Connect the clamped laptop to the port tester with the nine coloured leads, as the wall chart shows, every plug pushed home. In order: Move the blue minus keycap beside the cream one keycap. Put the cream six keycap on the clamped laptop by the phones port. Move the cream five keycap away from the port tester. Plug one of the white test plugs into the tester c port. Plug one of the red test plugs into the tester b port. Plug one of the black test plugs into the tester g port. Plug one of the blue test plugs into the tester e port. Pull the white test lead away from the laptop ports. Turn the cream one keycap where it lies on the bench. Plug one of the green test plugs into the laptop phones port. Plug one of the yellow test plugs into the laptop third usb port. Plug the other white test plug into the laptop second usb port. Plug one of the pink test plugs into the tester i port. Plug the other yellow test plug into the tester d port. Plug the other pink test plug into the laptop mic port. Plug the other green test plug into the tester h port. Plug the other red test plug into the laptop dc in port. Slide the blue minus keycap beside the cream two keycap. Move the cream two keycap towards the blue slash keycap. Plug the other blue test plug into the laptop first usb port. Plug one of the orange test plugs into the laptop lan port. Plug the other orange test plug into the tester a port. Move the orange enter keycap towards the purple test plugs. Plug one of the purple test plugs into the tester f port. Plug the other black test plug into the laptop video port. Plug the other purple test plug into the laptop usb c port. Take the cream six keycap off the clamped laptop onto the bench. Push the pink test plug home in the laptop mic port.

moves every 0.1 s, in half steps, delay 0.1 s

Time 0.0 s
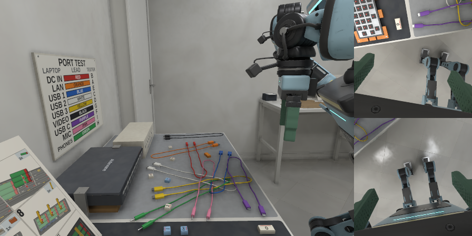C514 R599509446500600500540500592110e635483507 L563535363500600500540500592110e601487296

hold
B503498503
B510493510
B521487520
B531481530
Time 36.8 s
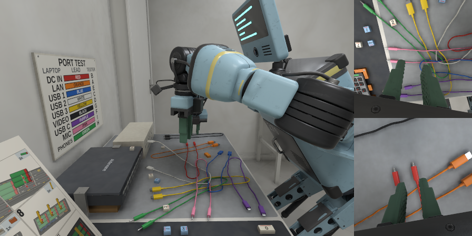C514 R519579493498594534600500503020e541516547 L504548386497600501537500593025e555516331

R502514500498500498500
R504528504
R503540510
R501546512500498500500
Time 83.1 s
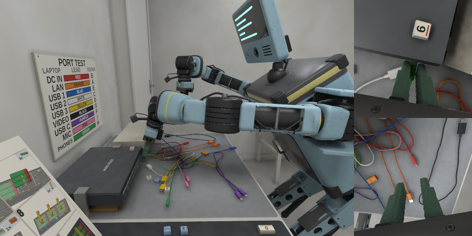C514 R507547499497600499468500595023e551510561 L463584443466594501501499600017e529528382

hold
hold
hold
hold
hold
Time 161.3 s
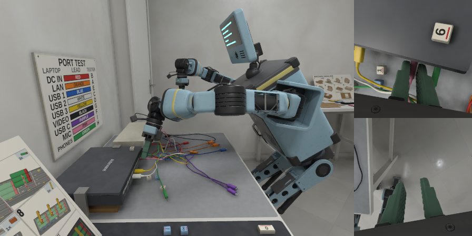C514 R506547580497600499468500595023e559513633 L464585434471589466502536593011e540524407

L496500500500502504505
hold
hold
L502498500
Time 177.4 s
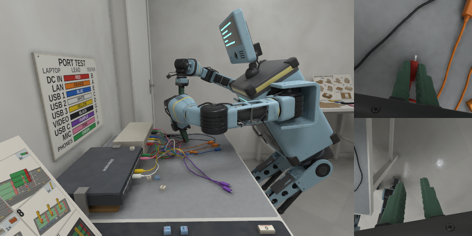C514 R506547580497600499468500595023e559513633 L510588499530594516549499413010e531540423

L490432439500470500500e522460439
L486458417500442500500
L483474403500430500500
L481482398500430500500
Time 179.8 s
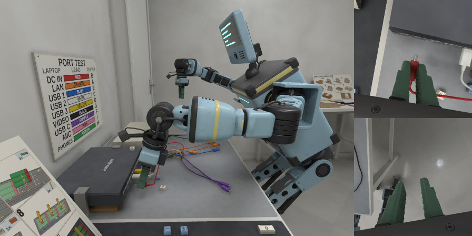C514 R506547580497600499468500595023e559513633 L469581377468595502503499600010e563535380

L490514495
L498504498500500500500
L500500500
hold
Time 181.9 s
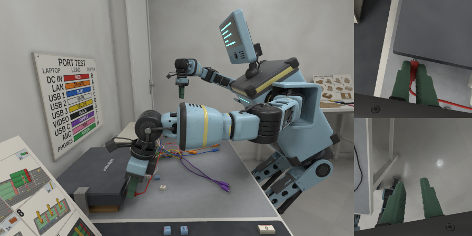C514 R506547580497600499468500595023e559513633 L463585377469595503502498600010e556536385

L480502499
L480502499
hold
hold
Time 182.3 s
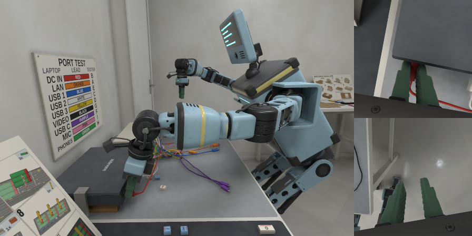C514 R507547580497600499468500595023e559513633 L462585377469595503502498600010e554536387

hold
L492502499
L496502500500500504510
L498502500500500504507
L500498498
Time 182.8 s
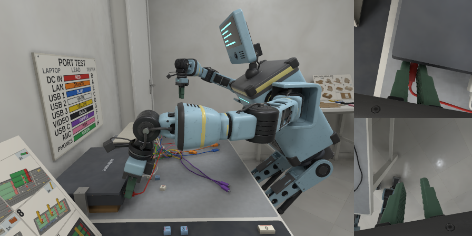C514 R506547580497600499468500595023e559513633 L462585377468595503502497600019e556536385

L498484498
L502470502
L517466519500498500500e523480484
L536474537498496500510
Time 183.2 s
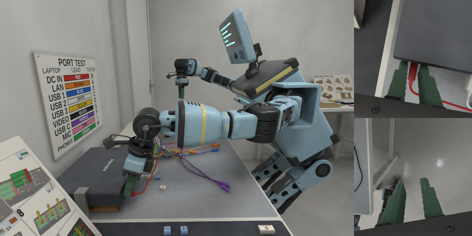C514 R506547580497600499468500595023e559514633 L462581377467594503502498600017e558534384

L542488561498492500500
L542498583500490502500
L540502595500492502500
L540504593500492500500
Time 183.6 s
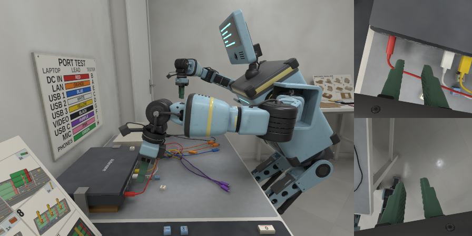C514 R506547580497600499468500595023e559514633 L471578392466594499496499600027e566534378

L536504587500492500500
L533504576500492500500e498492502
L526502560500494500500
L517502541
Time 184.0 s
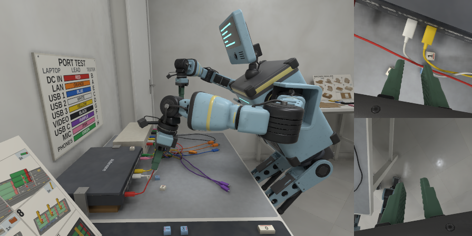C514 R506547580497600499468500595023e559513633 L479578410466594496489500599027e566533378

L510504523
hold
hold
hold
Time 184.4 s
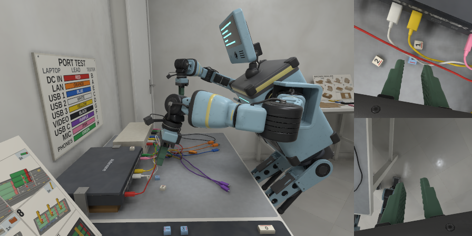C514 R506547580497600499468500595023e559513633 L481579414466594496489500599027e566533378

L502510500500498500500
L506522502
L508534503500498500500
L508540501500496500500
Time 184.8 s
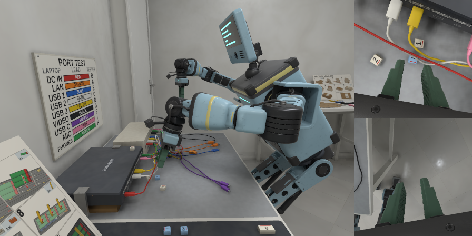C514 R506547580497600499468500595023e559513633 L482583415466594496488500599027e566534378

L498542500
L488538499
L484536499
L484530497
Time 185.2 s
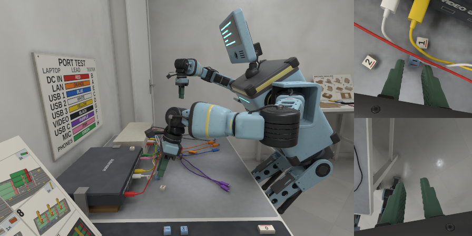C514 R506547580497600499468500595023e559513633 L480592415466594495486500599027e565537379

L488522499
L492512499
L496506500
hold
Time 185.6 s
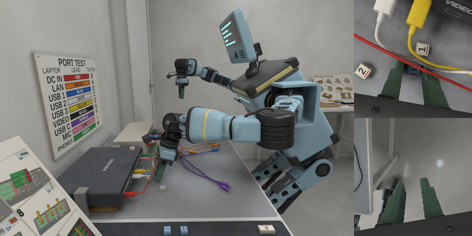C514 R506547580497600499468500595023e559513633 L478595414466594495486500599027e564539379

hold
L500504500498500500486
hold
hold
hold
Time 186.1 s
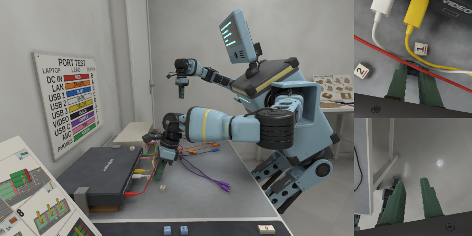C514 R506547580497600499468500595023e559513633 L478595415466594495487500599017e563539380

hold
L500504496500500498500
hold
hold
hold
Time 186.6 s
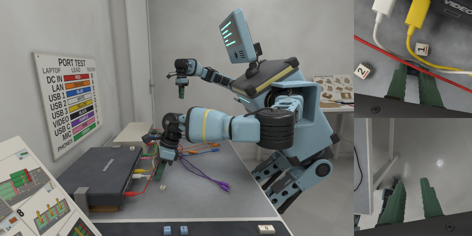C514 R506547580497600499468500595023e559513633 L478595415467594496487500599017e563539380

L500502496
L503500492500504500500
L505496490500516500500
L507494490500528500500e513492491
L507496492500532500500
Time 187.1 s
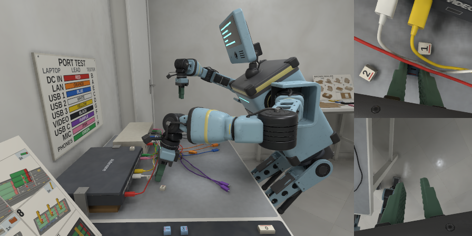C514 R506547580497600499468500595023e559513633 L479594413466594499498500600017e566538378

L507498490500532500500
L507500488500534500500
L507502488500532500500
L507504490500524500500
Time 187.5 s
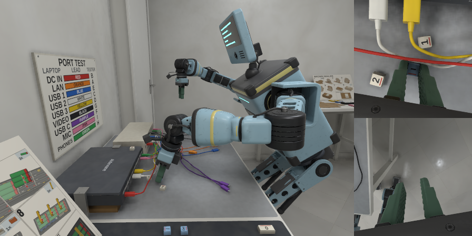C514 R506547580497600499468500595023e559513633 L481594411467594508523500597017e569538376

L505504492500516500500
L504504496
L502504498500502500510
L502504498500500500507
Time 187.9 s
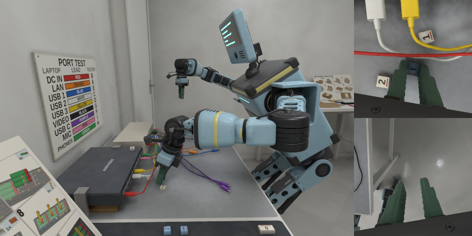C514 R506547580497600499468500595023e559513633 L481595409467594510530501595020e570538375

hold
hold
L502500498
L506486498
L510470497
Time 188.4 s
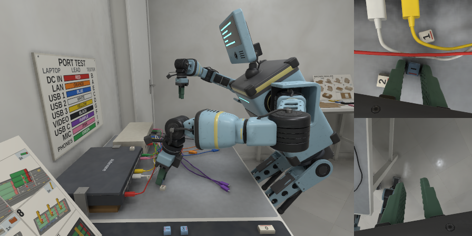C514 R506547580497600499468500595023e559513633 L482594409468594510530500595024e571538375

L512462497
L512464497
L506478496
L502492498
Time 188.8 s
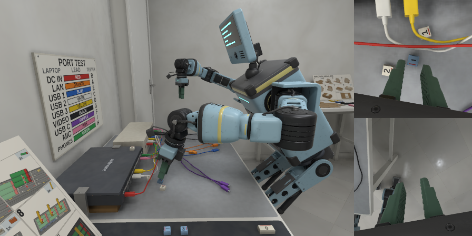C514 R506547580497600499468500595023e559513633 L485587409467594510530500595024e573537374

hold
hold
L501500488500498500503
L502500476500496500500
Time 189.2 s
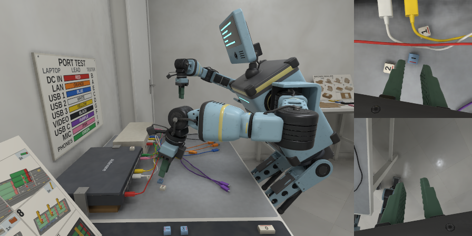C514 R506547580497600499468500595023e559513633 L485586408467594510530500595026e574537373

L502500464500494500500
L503502460500494500500
L498516468500496500500
L493530479e500502500
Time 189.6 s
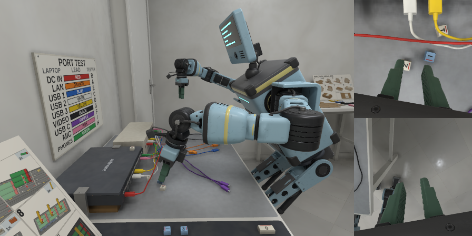C514 R506547580497600499468500595023e559513633 L485588400467594509526500597027e576537372

L493534491e496498502
L492530499e492502503
L494524502e494508504
L496514502
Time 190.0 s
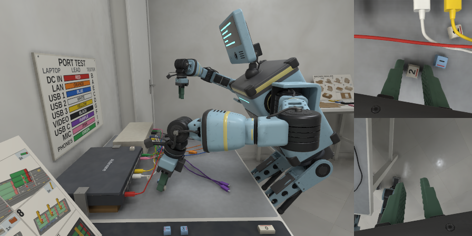C514 R506547580497600499468500595023e559513633 L483594399467594508526500597027e575538373

L498508500
hold
hold
L500506500500500498485
hold
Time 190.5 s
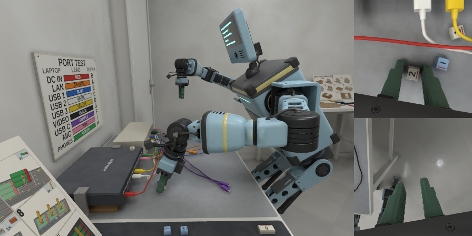C514 R506547580497600499468500595023e559513633 L483595399467594509526500597027e575538373

hold
hold
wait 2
L498498496
L498490496
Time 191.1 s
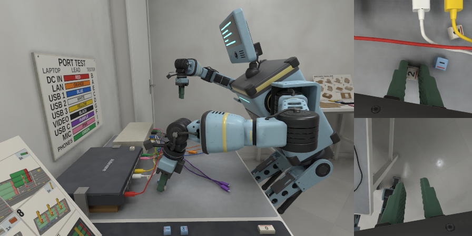C514 R506547580497600499468500595023e559513633 L483595399468594509526500597018e574538373

L500480494500502502500
L503474488500510500500
L505478482500532500500
L507486478500556500500
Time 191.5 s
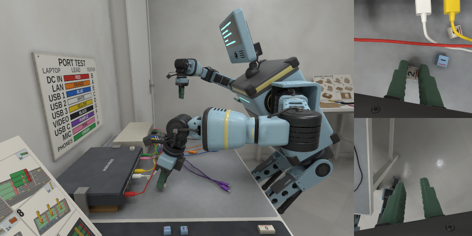C514 R506547580497600499468500595023e559513633 L484590397468594512537500593018e576537373

L510494475500566498500
L508498472500566498500
L508500472500566500500
L510500473500568500500e477496510
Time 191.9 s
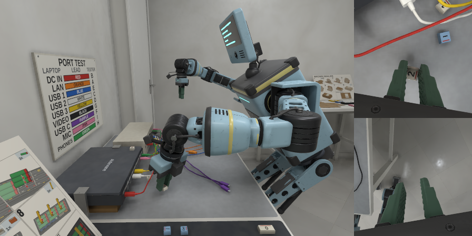C514 R506547580497600499468500595023e559513633 L486589391479594526577500563018e574538373

L510498473500568500500
L510498471500568500500
L512500471500568500500
L512500471500566500500
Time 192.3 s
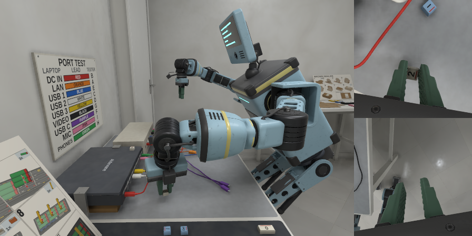C514 R506547580497600499468500595023e559513633 L488589384495594534599500516018e567538377

L512504469498564500500
L510508469498560500500
L508514474500538500500
L503522482
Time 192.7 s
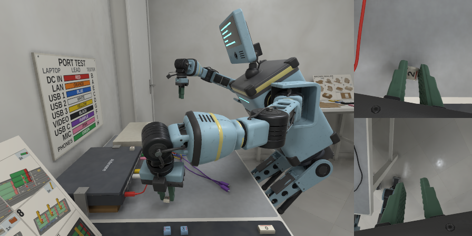C514 R506547580497600499468500595023e559513633 L490591378508594534597500476018e559539383

L503524488
L500520494
L500514498
L498506500500500500510
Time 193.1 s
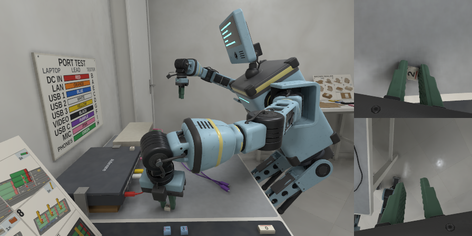C514 R506547580497600499468500595023e559513633 L491595376508594533597500475018e558541383

L500504500500500500507
hold
hold
L500500500
L500486500
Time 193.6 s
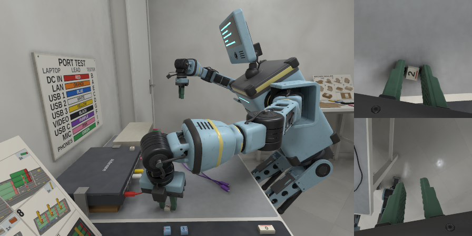C514 R506547580497600499468500595023e559513633 L491595376508594533597500475025e558541383

L500470500
L500462500e500476500
L500464500
L500478500
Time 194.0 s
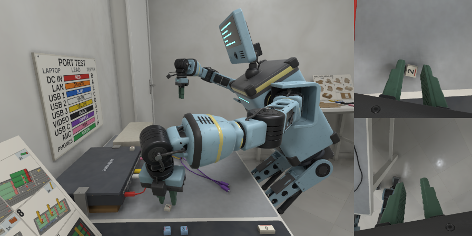C514 R506547580497600499468500595023e559513633 L490588376508594533597500475025e558537383

L500494500
hold
hold
L500484500
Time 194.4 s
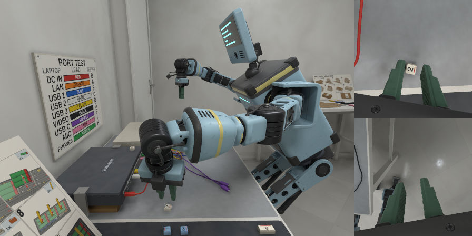C514 R506547580497600499468500595023e559513633 L490587376508594533597500475025e558536383

L502466504
L511460519500504500500
L522464536500508500500
L534478558500516500500
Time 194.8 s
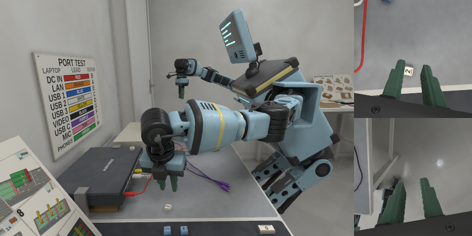C514 R506547580497600499468500595023e559513633 L493579380509594533596500472025e562534381

L547492577500524500503
L554500586500528498500
L556502588502530498500
L558502590502530498500e525500486
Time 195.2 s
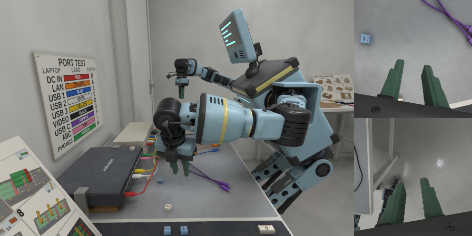C514 R506547580497600499468500595023e559513633 L504578398516594530589500454028e571535375

L558502590502530500500e519494489
L556502590502530500500
L556502590502530498500
L554502592502530498500
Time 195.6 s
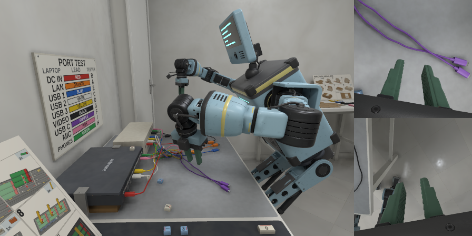C514 R506547580497600499468500595023e559513633 L517578418522594525576500435028e574535373

L554504592500530498500
L556502590500530498500
L556502590502528498500e475494514
L554502590502528500500
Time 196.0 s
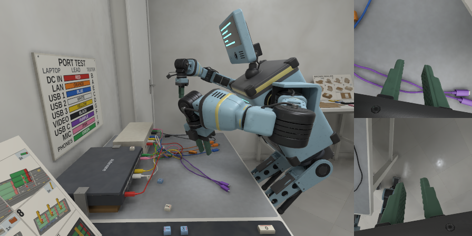C514 R506547580497600499468500595023e559513633 L529579438528594519559499420028e570535376

L554502588502530500500
L554504588500530498500
L552502588500530498500e443492540
L551500582502528500500
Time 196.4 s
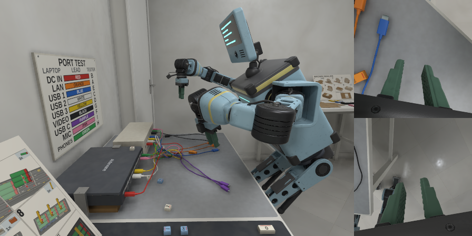C514 R506548580497600499468500595023e559513633 L541580458532594512539499408028e559534383

L545500573502522500500
L534500558502514498500
L523500542
L512500523500500500500
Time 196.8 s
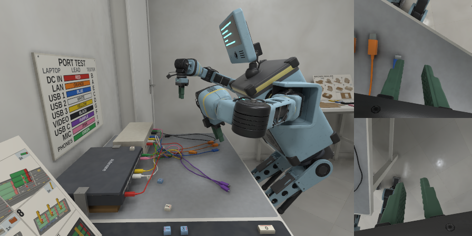C514 R506547580497600499468500595023e559513633 L549579471533594509528499404028e550534391

hold
hold
L500500498
L498500500
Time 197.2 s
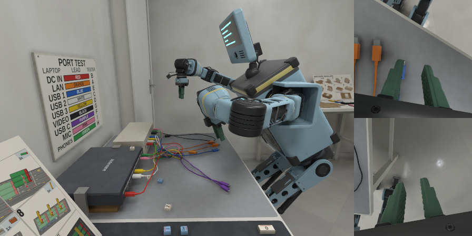C514 R506547580497600499468500595023e559513633 L549580471533594509529499404028e549534392

L490506501500496500500
L478512502500490500500
L468518504502484500500
L466526506502482500500
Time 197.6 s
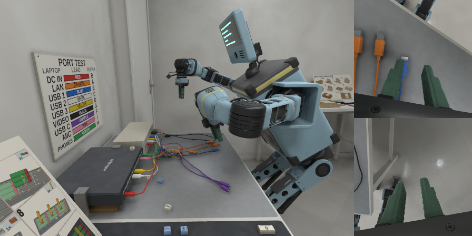C514 R506547580497600499468500595023e559513633 L545582472532594512535500406028e549535392

L479536507500488500500
L497544508500494500500e498514502
L508544507
L510536503
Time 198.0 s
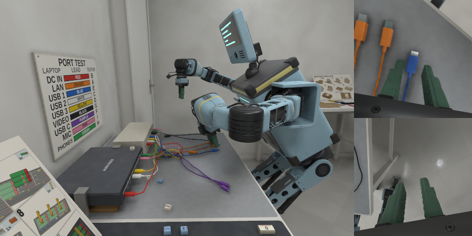C514 R506548580497600499468500595023e559513633 L543591474532594514541500409028e549539393

L508528503
L504520502
hold
hold
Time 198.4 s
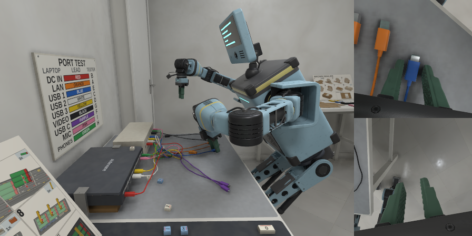C514 R506547580497600499468500595023e559513633 L544595474532594514541500409028e549541393

L500504500500500500472
hold
hold
hold
hold
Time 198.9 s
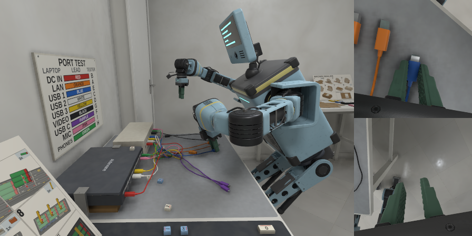C514 R506547580497600499468500595023e559513633 L544595474532594514541500409016e549541393

hold
L500484500
L500462500
L496438494
L491424485500496500500e509460491
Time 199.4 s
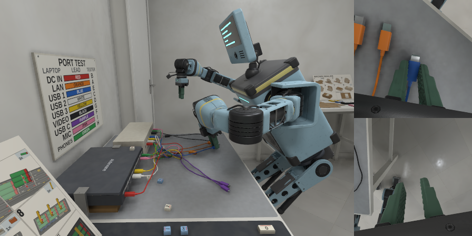C514 R506547580497600499468500595023e559513633 L544587473531594514541500409016e549538392

L480428471500476500500e526458476
L469438456500452500500
L462452445500438498500
L456462439498434498500
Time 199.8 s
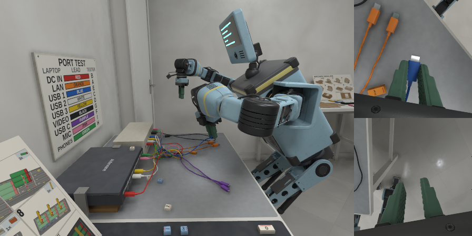C514 R506547580497600499468500595023e559513633 L538573464526594524567500426016e558531384

L452468435498434500500
L453470433500434502500
L451476432500432500500
L449484432498432500500e546494475
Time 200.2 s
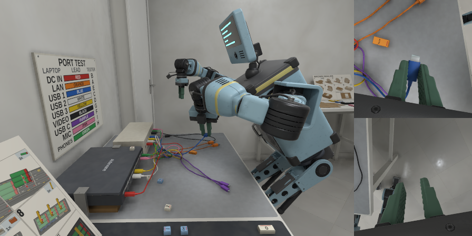C514 R506547580497600499468500595023e559513633 L527567450511594533595500470016e571531375

L445492432498434500500e537496481
L441498430498434500500e533502486
L441506430500432500500e527506490
L441508432500432502500e523504492
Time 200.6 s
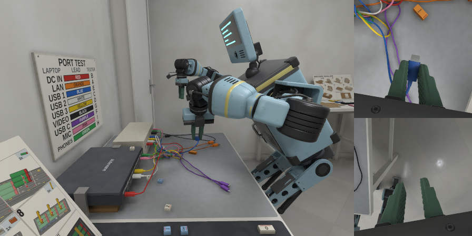C514 R506548580497600499468500595023e559513633 L514566434494594534598499521016e578531372

L443512432498432500500e516504495
L441512430498432500500e508502497
L439512432498434500500e502500500
L436514433500434502500
